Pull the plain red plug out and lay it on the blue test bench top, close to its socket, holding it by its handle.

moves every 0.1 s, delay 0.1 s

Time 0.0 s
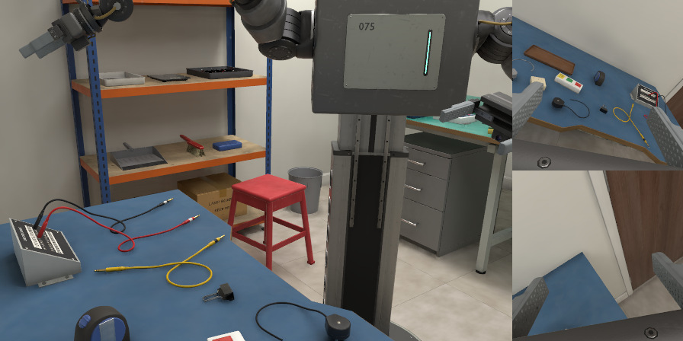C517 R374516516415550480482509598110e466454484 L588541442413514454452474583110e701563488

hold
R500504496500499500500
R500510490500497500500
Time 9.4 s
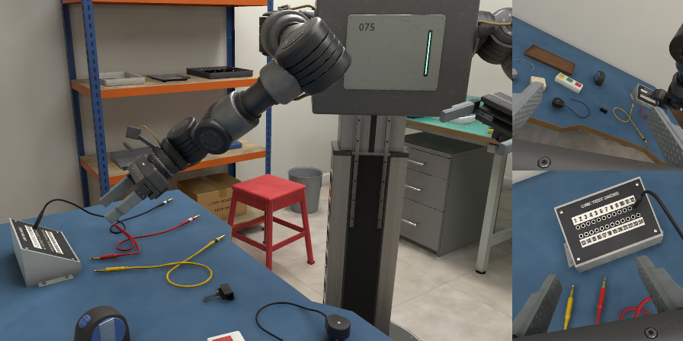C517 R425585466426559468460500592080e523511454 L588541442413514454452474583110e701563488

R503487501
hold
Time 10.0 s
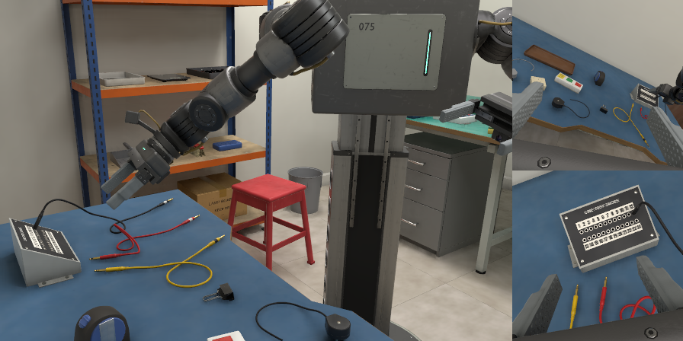C517 R426580466428562469460500592080e521500454 L588541442413514454452474583110e701563488

hold
hold
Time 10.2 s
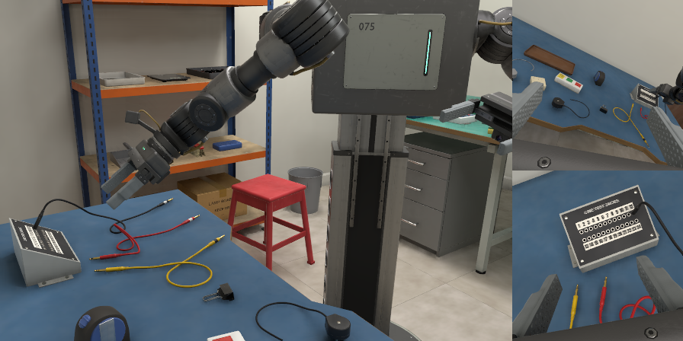C517 R426580466428562469460500592080e521500454 L588541442413514454452474583110e701563488

hold
hold
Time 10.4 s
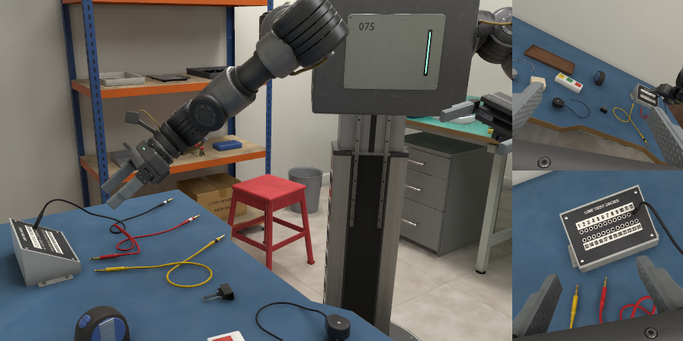C517 R426580466428562469460500592080e521500454 L588541442413514454452474583110e701563488

hold
hold
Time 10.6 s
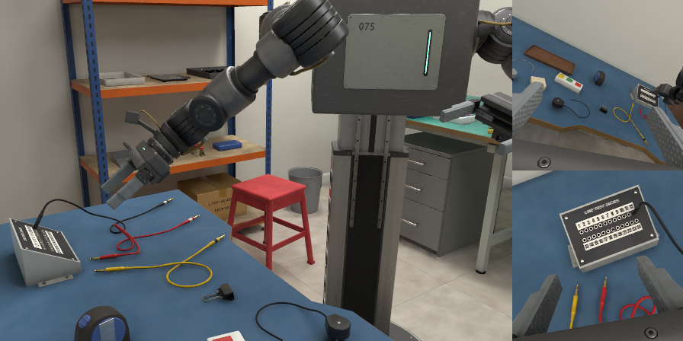C517 R426580466428562469460500592080e521500454 L588541442413514454452474583110e701563488

done
